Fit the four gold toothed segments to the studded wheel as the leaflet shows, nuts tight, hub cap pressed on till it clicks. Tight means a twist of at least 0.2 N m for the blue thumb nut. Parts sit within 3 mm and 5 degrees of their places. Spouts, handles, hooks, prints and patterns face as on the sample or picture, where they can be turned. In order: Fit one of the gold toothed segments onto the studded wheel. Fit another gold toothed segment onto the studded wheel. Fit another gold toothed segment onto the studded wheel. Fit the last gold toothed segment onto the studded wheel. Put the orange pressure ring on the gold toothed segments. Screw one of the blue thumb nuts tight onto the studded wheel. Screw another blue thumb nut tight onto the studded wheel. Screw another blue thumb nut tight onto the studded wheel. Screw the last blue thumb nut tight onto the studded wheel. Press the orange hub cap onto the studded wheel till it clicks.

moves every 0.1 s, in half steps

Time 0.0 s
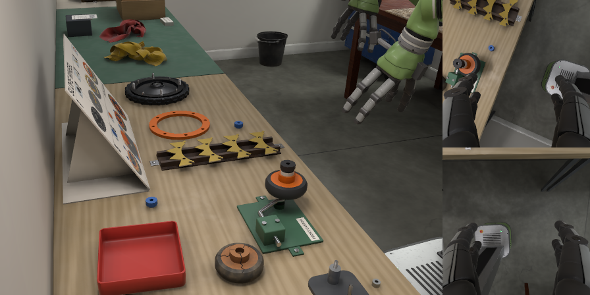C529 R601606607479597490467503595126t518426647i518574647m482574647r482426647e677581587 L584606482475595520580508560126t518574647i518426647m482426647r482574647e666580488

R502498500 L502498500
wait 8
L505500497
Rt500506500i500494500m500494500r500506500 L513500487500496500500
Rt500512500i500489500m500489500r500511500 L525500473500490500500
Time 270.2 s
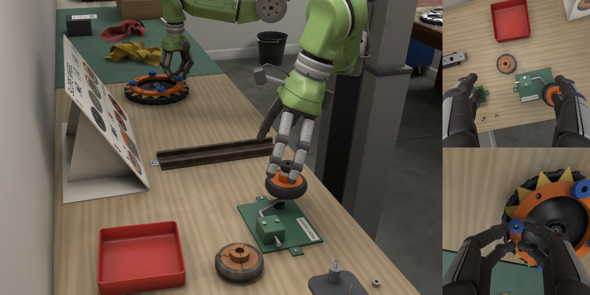C529 R464645636500600499411500455020t519482647i518519647m482509643r482491644e541584628 L525606430469595491497508600126t518574647i518426647m482426647r482574647e567581500

R512500504500564500500t500501500i500498500m500499500r500501500
R508500503500534500500t500499500i500501500m500501500r500499501
R504500503500514500500t500498500i500501500m500503500r500497501
Rt500498499i500502499m500504500r500496500
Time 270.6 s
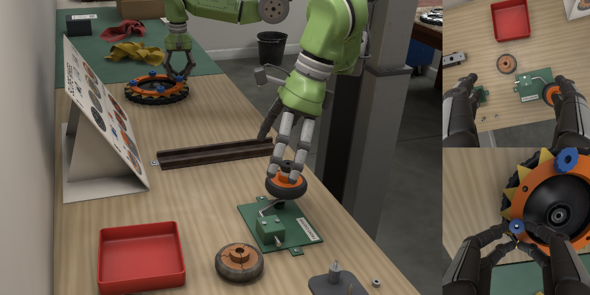C529 R466645636500600499401500486024t518481647i518521647m482509643r482491644e542584627 L525606430469595491497508600126t518574647i518426647m482426647r482574647e567581500

Rt500497500i500502500m500504500r500496500
R500498500500500500500t500496500i500505499m500508501r500491501
Ri500503500m500509502r500490502
Ri500501500m500509503r500491502
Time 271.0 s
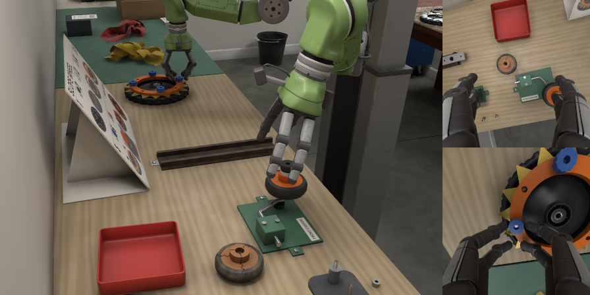C529 R466645636500600499401500487031t518477647i518524647m482516644r482483645e542584627 L525606430469595491497508600126t518574647i518426647m482426647r482574647e567581500

R500500502500488500500m500507502r500494502
R494500501500452500500i500499500r500496501
R488500498500418500500
R489500494500404500500
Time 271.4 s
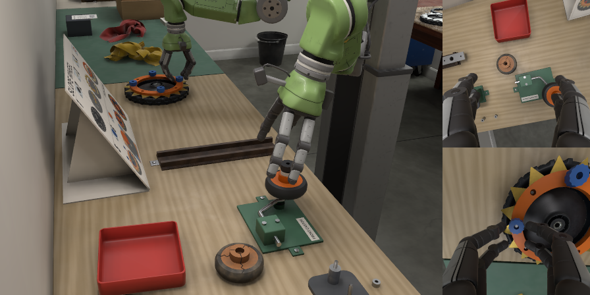C529 R465645636500600500407500463031t518477647i518524647m482522646r482478646e541584628 L525606430469595491497508600126t518574647i518426647m482426647r482574647e567581500

R491498492500402500500m500501501
R491498490500402502500
R494500489498402500500e494486499
R496500487498402500500
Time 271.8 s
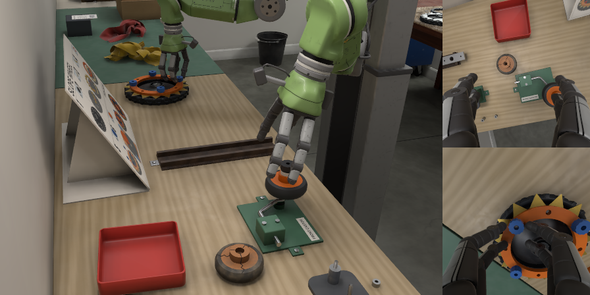C529 R462645633501600500464500407031t518477647i518524647m482524647r482477646e539582627 L525606430469595491497508600126t518574647i518426647m482426647r482574647e567581500

R500500486500402500500
R502498486500404502500
R504498487500404502500t500504500i500495500m500495500r500503501
R508500489500402500500t500505500i500494500m500494500r500504501
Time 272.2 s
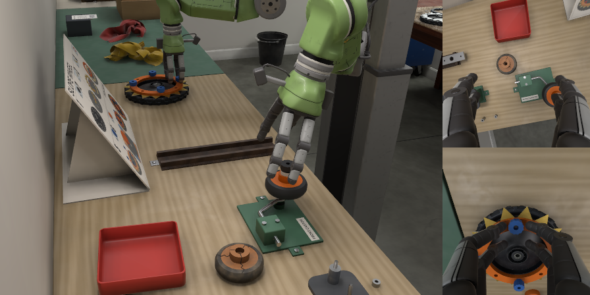C529 R462645630500600500527500404031t518477647i518524647m482524647r482477646e539581627 L525606430469595491497508600126t518574647i518426647m482426647r482574647e567581500

R508500491500414500500t500505500r500505500
R507500495498452500500t500505500i500495500m500495500r500506500
Rt500507497i500489496m500490496r500510496
R502500502500498500500t500516493i500477490m500478490r500522490
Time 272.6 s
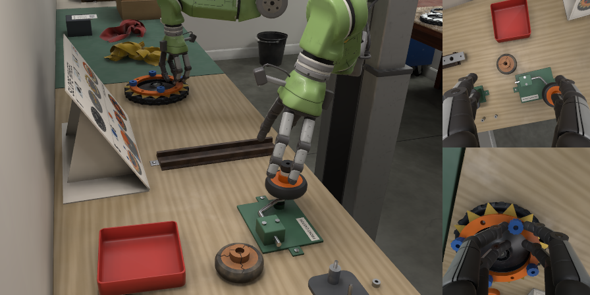C529 R463645628501600500570499428022t519481647i518519647m482516646r482484646e540580627 L525606430469595491497508600126t518574647i518426647m482426647r482574647e567581500

Rt500522489i500469484m500472485r500527485
R499498504500512500500t500519492i500473487m500482491r500518491
R497498508500548500500t500520492i500472487m500486493
R496498512500582500500t500523489i500467483m500482490r500518490
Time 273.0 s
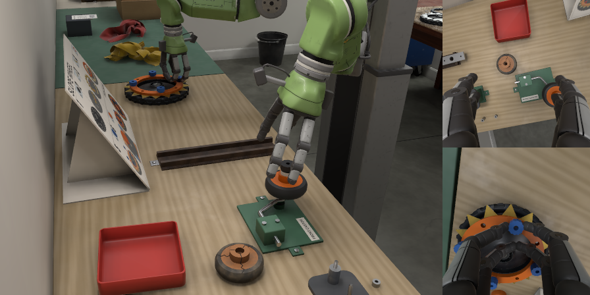C529 R463646629501600500558499418019t518483646i518518646m482505641r482494641e540580627 L525606430469595491497508600126t518574647i518426647m482426647r482574647e567581500

R495498515500594500500t500525488i500465481m500480488r500521489
R497498516500592500500m500479488
R500500514500584500500
R502500512500574500500
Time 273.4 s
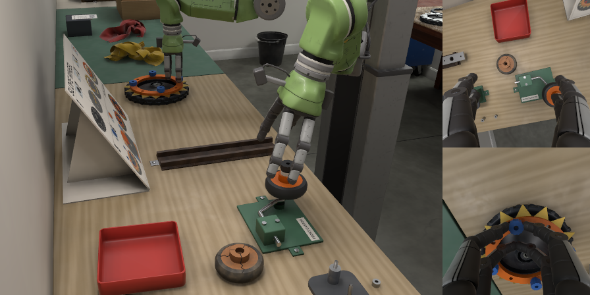C529 R462646632500600499494499400019t518483646i518517646m482505642r482495642e539582627 L525606430469595491497508600126t518574647i518426647m482426647r482574647e567581500

R504500513500570500500
R504500513500570500500
R506500511500568500500
R508500512502568500500
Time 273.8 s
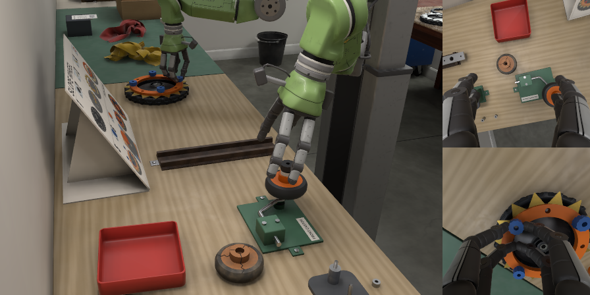C529 R463646634500600499445499417019t518483646i518517646m482505642r482495642e540583627 L525606430469595491497508600126t518574647i518426647m482426647r482574647e567581500

R509500510500570498500
R509500510500570498500
R511500510500570500500
R509500508500560500500
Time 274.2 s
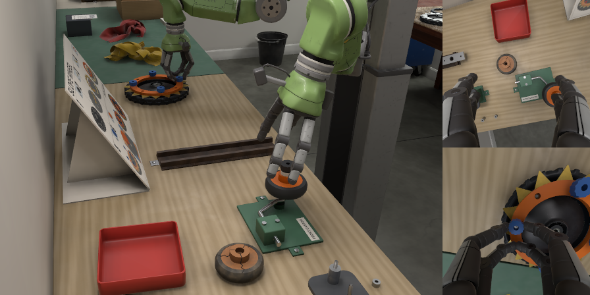C529 R464646635500600500411500455019t518483646i518518646m482505642r482495642e541584628 L525606430469595491497508600126t518574647i518426647m482426647r482574647e567581500

R507500505500534500500
R503500505500512500500
hold
hold
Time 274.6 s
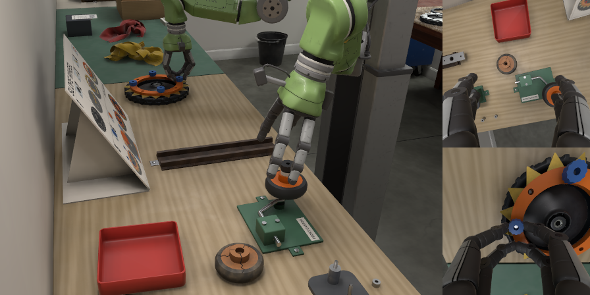C529 R465646636500600499405500469019t517483646i518518646m482505642r482495642e541584627 L525606430469595491497508600126t518574647i518426647m482426647r482574647e567581500

R500498502500490500500t501517493i500476489m500486492r500514492
R498496502500480500500t500504499i500494499m500496499r500504499
R500498502500484500500t500499500i500501500m500501500r500499500
Rt500498500i500501500m500501500r500499500
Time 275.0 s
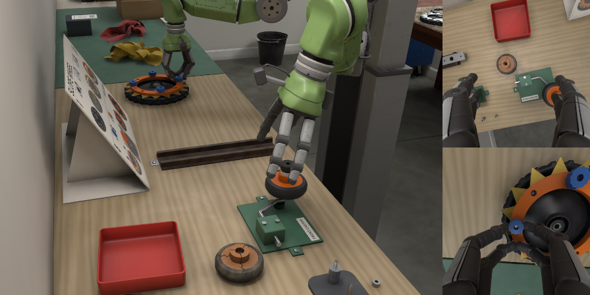C529 R465646636501600500408500461021t517482647i518519647m482506643r482493643e541584628 L525606430469595491497508600126t518574647i518426647m482426647r482574647e567581500

R502498502i500501499m500501499r500498499
R502496502t500498500i500501500m500502500r500498500
R502486502t500494500i500505500m500511502r500490502
R500472500t500497500i500502500m500509503r500492503
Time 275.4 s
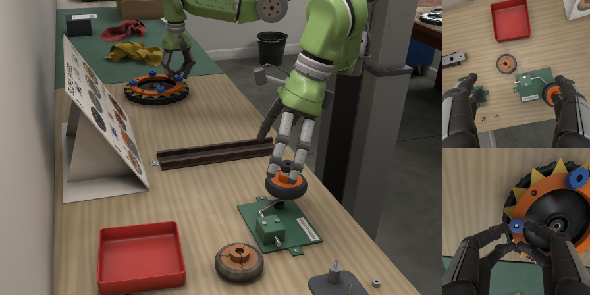C529 R465644636500600500408500460027t517479646i518522647m482509643r482490643e541583628 L525606430469595491497508600126t518574647i518426647m482426647r482574647e567581500

R500452500500494500500t501493500i500507500m500515503r500486503
R494442497502486502500t501489500i500510499m500517502r500483502
R481460491505460507500t501484500i500515500m500521502r500479502
R470486483506434511500t500485500i500515500m500520501r500480501
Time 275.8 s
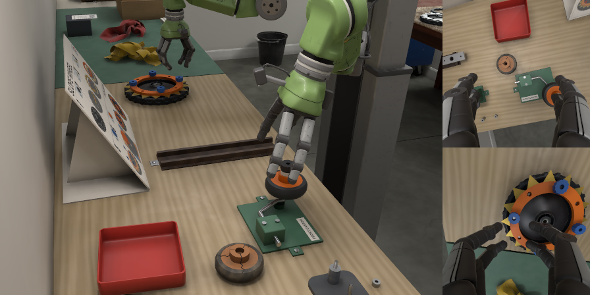C529 R463634635498600501415499447049t518467647i518531647m482528646r482472646e540582627 L525606430469595491497508600126t518574647i518426647m482426647r482574647e567581500

R465500478508422512500t500491500
R465502478512420510500
R463500480514418511500
R463500480514418511500
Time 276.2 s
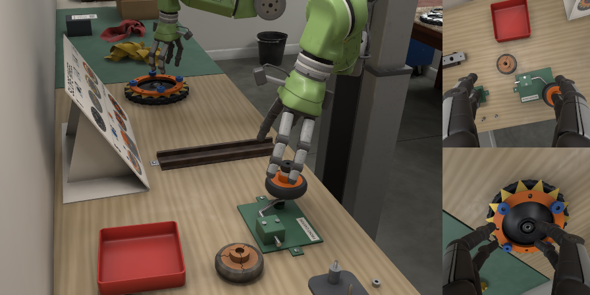C529 R454635630488599506460500408067t518458647i518542647m482541646r482459646e538581627 L525606430469595491497508600126t518574647i518426647m482426647r482574647e567581500

R465500480519420509500m500501500r500499500
R465502478521422510500
R465500478521422508500
R465500480523422506500
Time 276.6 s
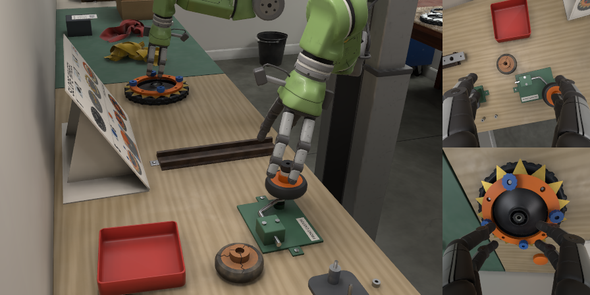C529 R447635625479597510512512401068t518458647i518542647m482541646r482459646e536581625 L525606430469595491497508600126t518574647i518426647m482426647r482574647e567581500

R465500480527422507500
R465502478529422507500
R465502478530422505500
R463500480530424503500e487490494
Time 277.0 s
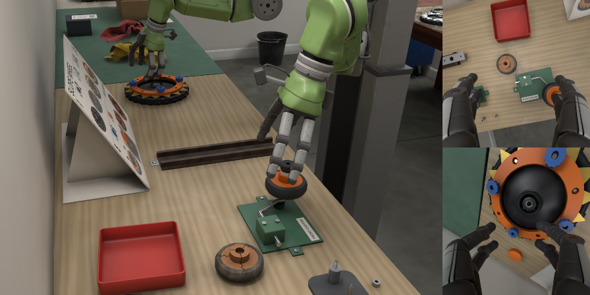C529 R437635620467593514568534435068t518458647i518542647m482542646r482458646e534581624 L525606430469595491497508600126t518574647i518426647m482426647r482574647e567581500

R463500480532424503500
R465500480534426504500
R465500480536426504500
R465502480538428504500
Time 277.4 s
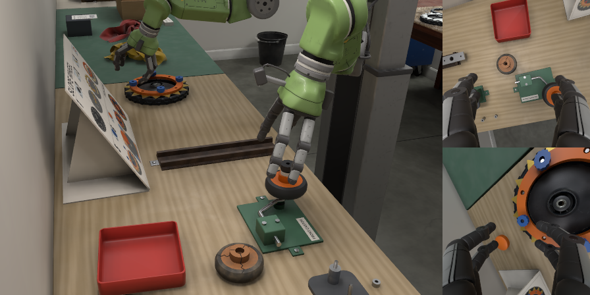C529 R429635615456589516589545492068t518458647i518542647m482542646r482458646e531580622 L525606430469595491497508600126t518574647i518426647m482426647r482574647e567581500

R465502480540428503500
R465500480542430503500
R465500480544430503500
R465502480546432502500
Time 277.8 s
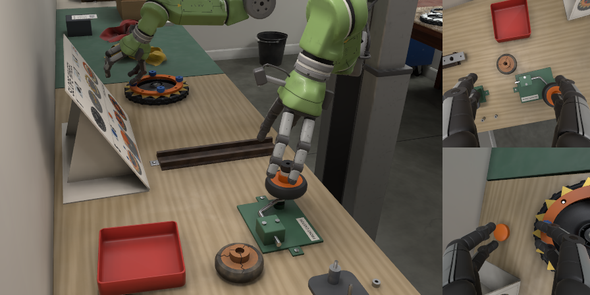C529 R420636610446582517576539552068t518458647i518542647m482542646r482458646e528579621 L525606430469595491497508600126t518574647i518426647m482426647r482574647e567581500

R465502480548434502500
R463500478550436502500
R461502477548442502500
R459506477542448501500
